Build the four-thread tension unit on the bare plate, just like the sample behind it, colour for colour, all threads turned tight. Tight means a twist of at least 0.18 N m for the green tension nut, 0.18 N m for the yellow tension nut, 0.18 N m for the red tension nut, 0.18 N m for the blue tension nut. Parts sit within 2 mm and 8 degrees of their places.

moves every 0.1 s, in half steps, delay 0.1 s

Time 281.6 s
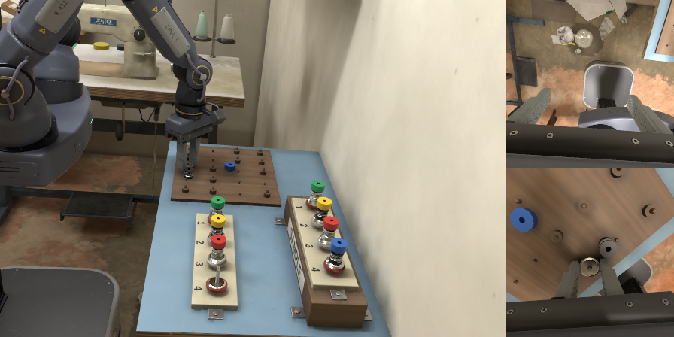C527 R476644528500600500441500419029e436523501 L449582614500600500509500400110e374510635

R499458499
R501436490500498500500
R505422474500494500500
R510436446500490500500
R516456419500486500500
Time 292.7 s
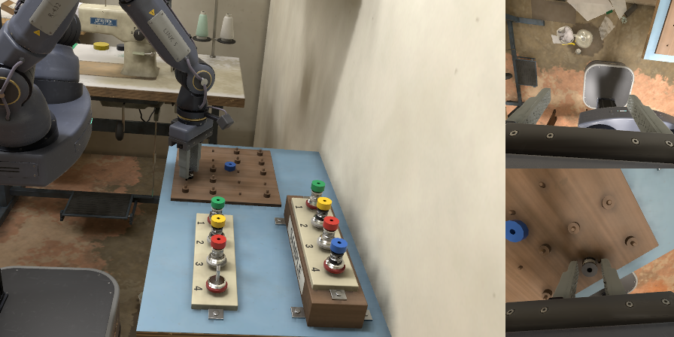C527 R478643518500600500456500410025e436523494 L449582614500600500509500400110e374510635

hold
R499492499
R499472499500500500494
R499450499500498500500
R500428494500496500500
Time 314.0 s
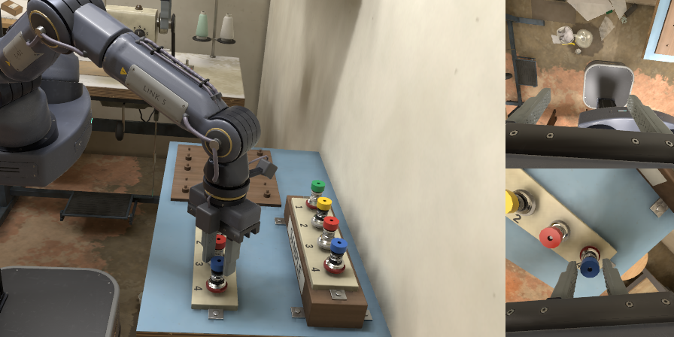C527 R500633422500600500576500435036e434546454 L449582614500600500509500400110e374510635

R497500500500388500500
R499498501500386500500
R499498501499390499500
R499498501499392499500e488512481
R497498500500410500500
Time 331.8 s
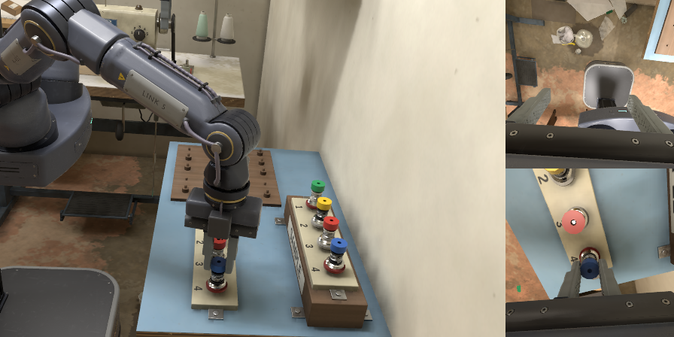C527 R500634422500600500597500476024e433548451 L449582614500600500509500400110e374510635

R497498500500604500500
R497498500500606500500
R497498500500608500500
R499498501500608500500
R499498501500608500500
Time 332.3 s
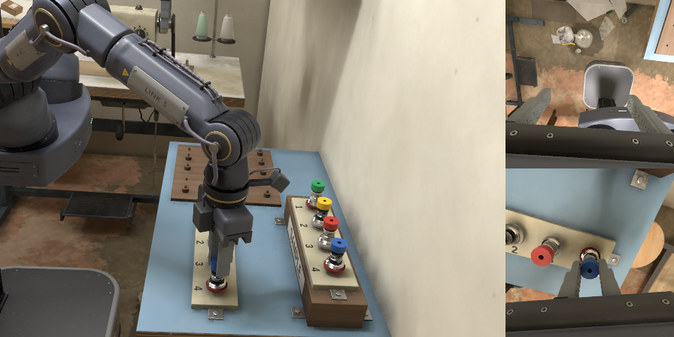C527 R500634422500600501534500406024e435546455 L449582614500600500509500400110e374510635

R499498501499606501500
R499498501499606501500
R499498501500608500500
R497498500500608500500
R497498500500606500500
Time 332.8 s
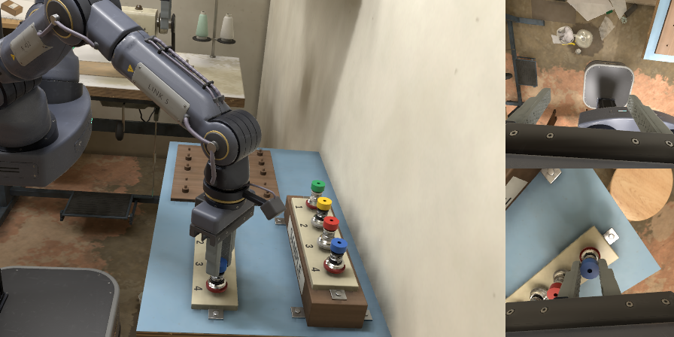C527 R500634422500600500449500414024e439544459 L449582614500600500509500400110e374510635

R499498501500606500500e509500511
R499498501500606500500
R499498501500608500500
R499498501500606500500
R499496501500606500500
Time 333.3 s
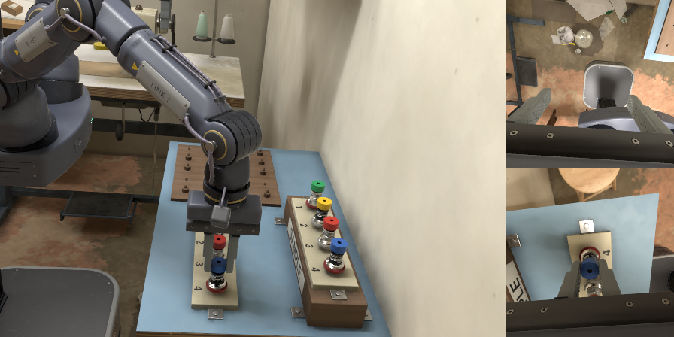C527 R500634422500600500400500505024e441544463 L449582614500600500509500400110e374510635

R499496501500606500500
R499496501500608500500
R499496501500606500500
R499496501499606501500
R499498501499606501500
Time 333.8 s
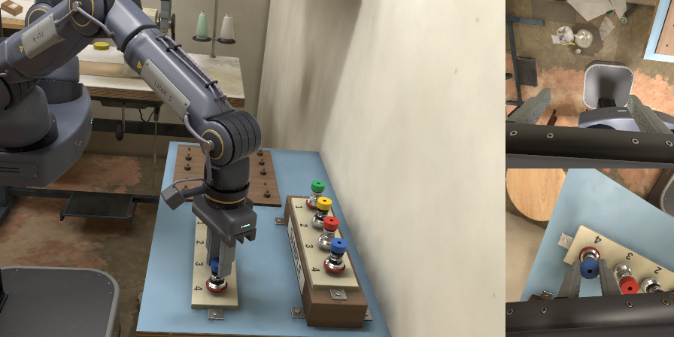C527 R500634422500600501441500581024e445544468 L449582614500600500509500400110e374510635

R499496501500606500500
R499496501500604500500
R499496501500586500500
R499496501500564500500
R499496501500536500500
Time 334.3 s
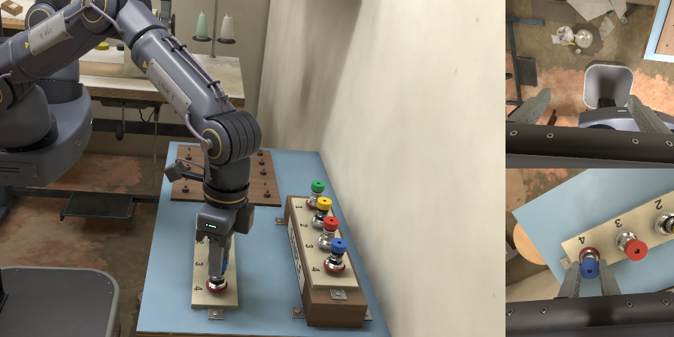C527 R500634422500600500528500596024e448545472 L449582614500600500509500400110e374510635

hold
hold
R499496501500498500512
R499496501500492500500
R499496501500474500500
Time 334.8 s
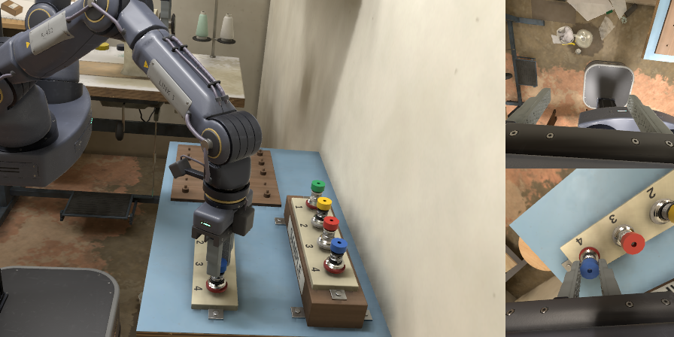C527 R500634422500600500542500591024e449546473 L449582614500600500509500400110e374510635

R496498502500454500500
R494500500500428500500
R497500500500406500500
R499498501500396500500
R499498501500396500500
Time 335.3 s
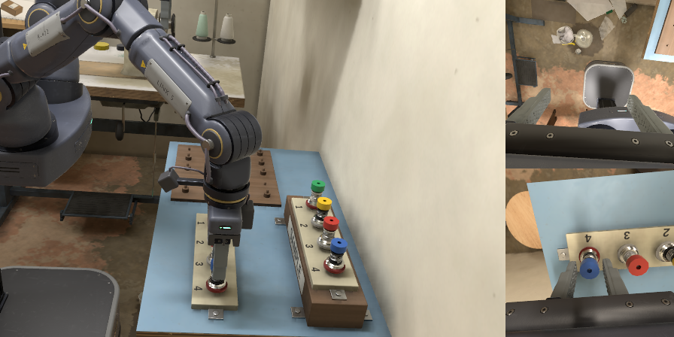C527 R500634422500600500492500600036e447545471 L449582614500600500509500400110e374510635

R499498501500394500500
R497498500500394500500
R497496500500394500500
R497498500500394500500
R499498501500394500500
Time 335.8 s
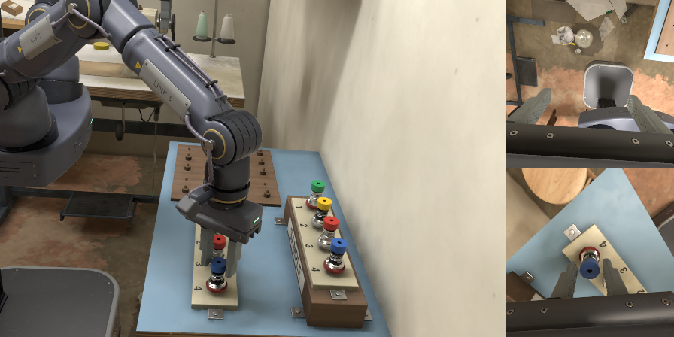C527 R500634422500600500413500550036e443544466 L449582614500600500509500400110e374510635

R499498501500396500500
R497498503500396500500
R496498502500396500500
R497498500500396500500
R497498500500394500500
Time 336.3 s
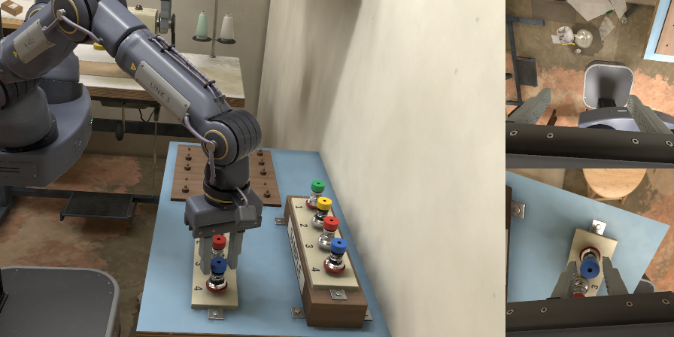C527 R500634422500600500415500448036e440544462 L449582614500600500509500400110e374510635

R499498501500394500500
R499496501500396500500
R499496501500396500500
R499498501500394500500
R497498500500398500500
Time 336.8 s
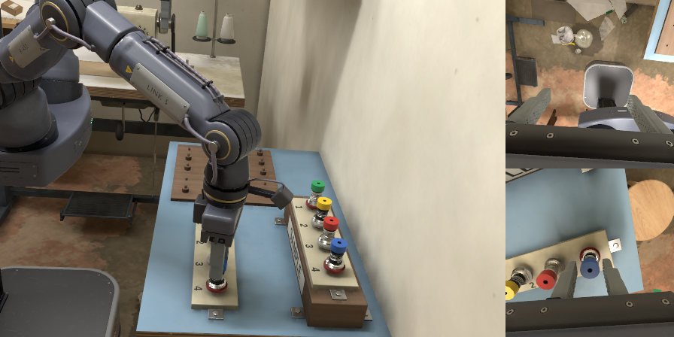C527 R500634422500600500495500400036e437545458 L449582614500600500509500400110e374510635

R499498501500394500500
R497498503500394500500
R497498503500400500500
R497498500500416500500
R499498501500438500500
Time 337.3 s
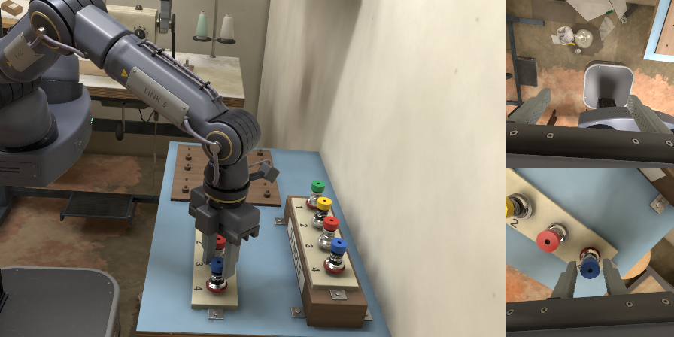C527 R500634422500600500578500437036e435546454 L449582614500600500509500400110e374510635

R499498501500468500500
hold
hold
R499498501501500499484
R499498501501502499500
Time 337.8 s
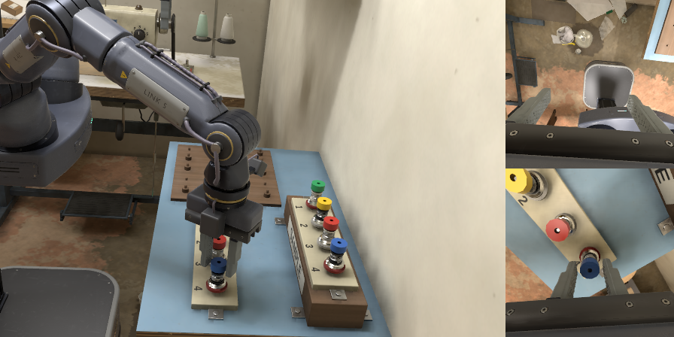C527 R500634422500600500589500455036e434547453 L449582614500600500509500400110e374510635

R499498501499508499500
R499498501499516499500e499500499
R499498501500536500492
R499498501500560500500
R499498501500582500500
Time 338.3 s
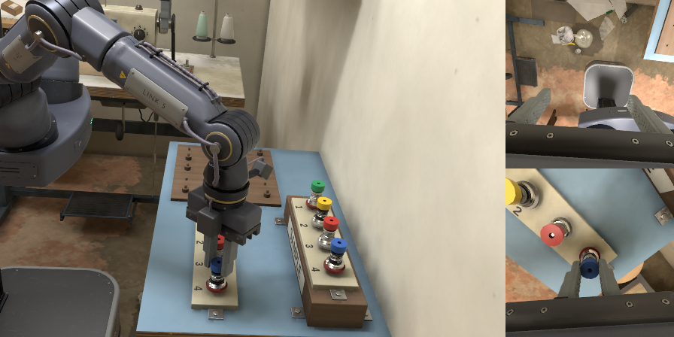C527 R500634422500600500579500438024e434547453 L449582614500600500509500400110e374510635

R499498501500598500504
R499498501500602500500
R499498501500604500500
R499498501500604500500
R499498501500606500500
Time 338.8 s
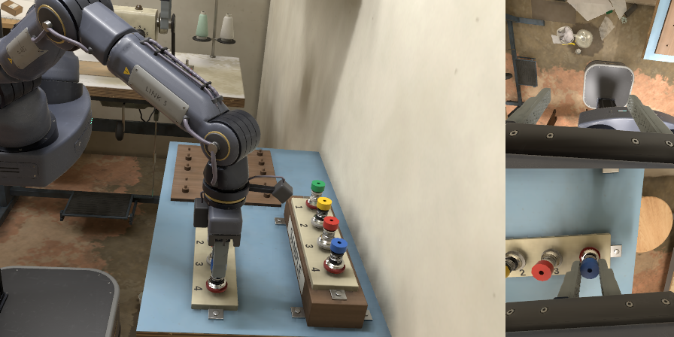C527 R500634422500600500499500400024e436545456 L449582614500600500509500400110e374510635

R499498501500604500500
R499498501500604500500
R499498501500606500500
R499498501500604500500
R499498501500606500500
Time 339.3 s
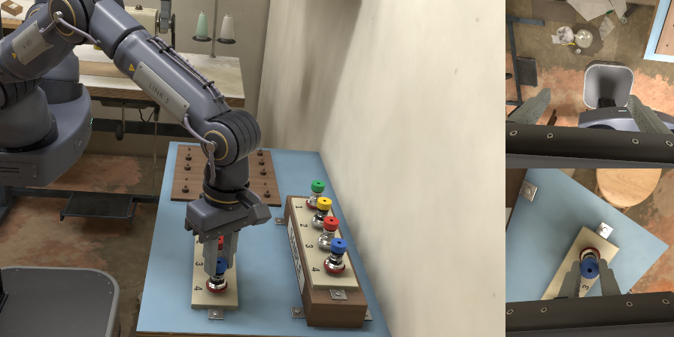C527 R500634422500600500417500444024e439544461 L449582614500600500509500400110e374510635

R499498501500604500500
R497498500500606500500
R497498500500606500500
R497498500500606500500
R497496500500602500500
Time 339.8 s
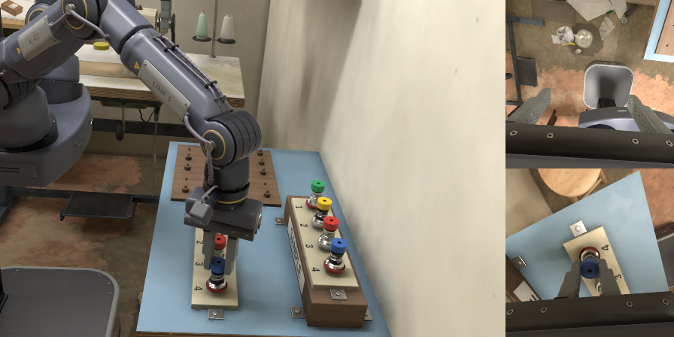C527 R500634422500600500407500536024e443544465 L449582614500600500509500400110e374510635

R497496500500596500500
R497496500500582500500
R497496500500570500500e506502505
R499496501500556500500
R497496500500540500500
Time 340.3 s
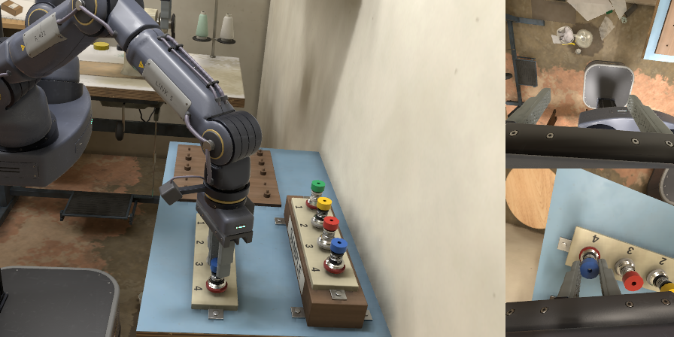C527 R501634422500600500458500591024e445544469 L449582614500600500509500400110e374510635

R497496500500528500500
hold
R497496500500506500500
hold
hold
R497496500500502500521
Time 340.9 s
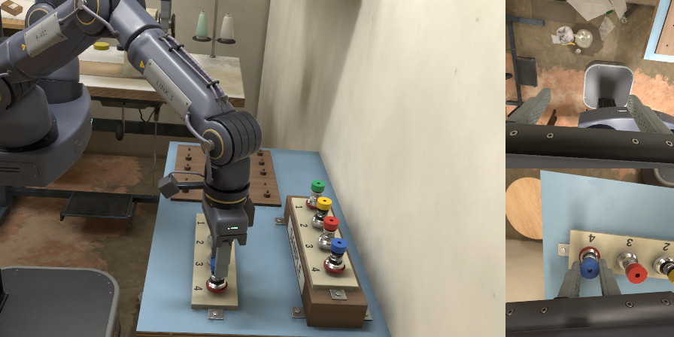C527 R501634422500600500473500596024e446544470 L449582614500600500509500400110e374510635

hold
hold
hold
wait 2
R499490504
R499470504
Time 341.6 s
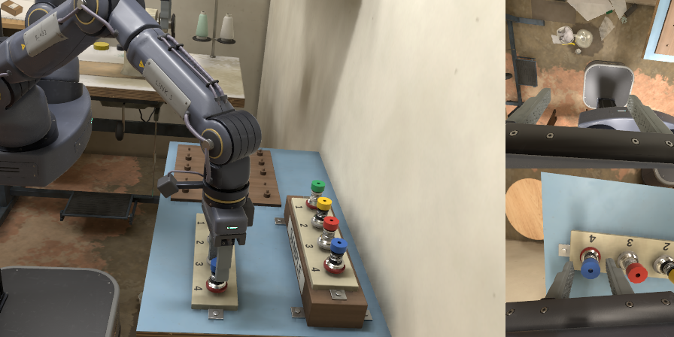C527 R500634422500600500474500597045e446544470 L449582614500600500509500400110e374510635

R497450500
R493438496
R483436484
R469440468
R461450457
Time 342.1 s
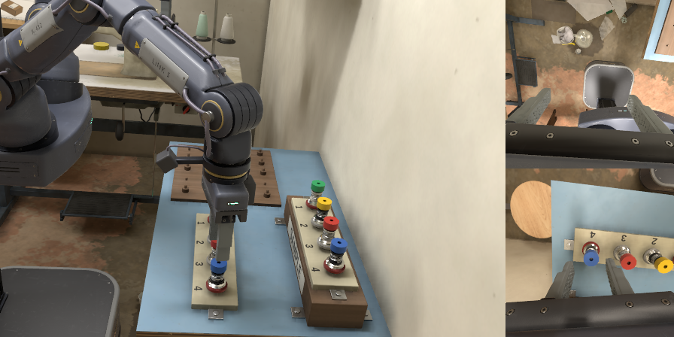C527 R500623421500600500474500597045e443540470 L449582614500600500509500400110e374510635

R458460455
R459470459
R471478470
R483486484
R491492495
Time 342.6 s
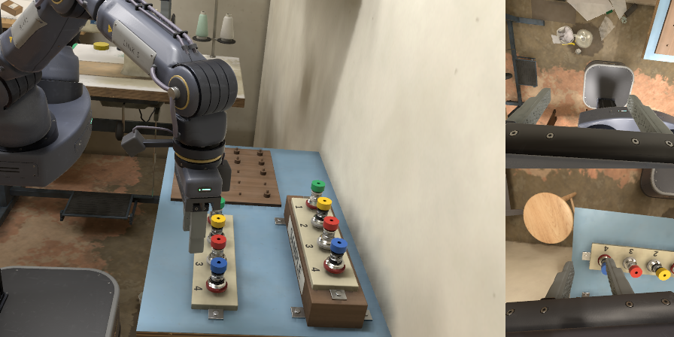C527 R490612410500600500474500597045e437537466 L449582614500600500509500400110e374510635

hold
hold
hold
hold
hold
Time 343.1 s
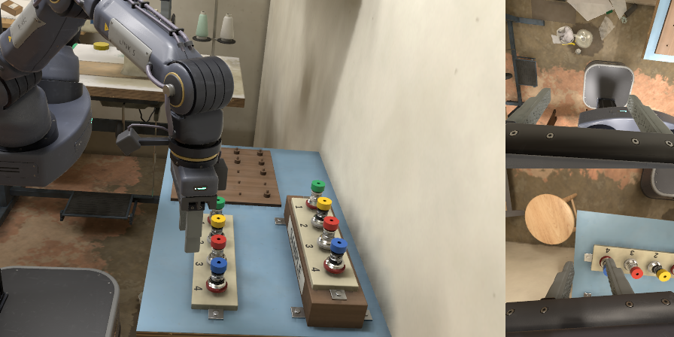C527 R489611409500600500474500597045e437537466 L449582614500600500509500400110e374510635

hold
hold
R497498500
hold
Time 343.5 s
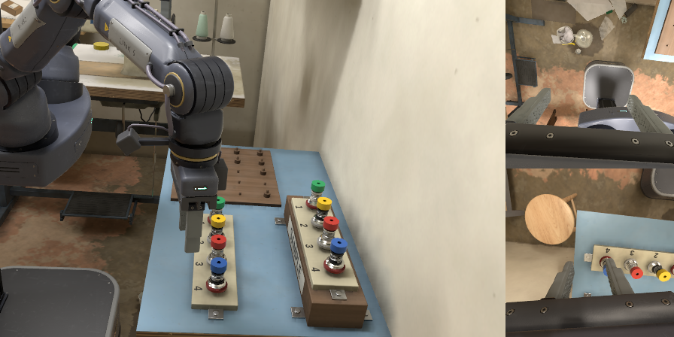C527 R489611409500600500474500597045e437537466 L449582614500600500509500400110e374510635

hold
R499498501
done
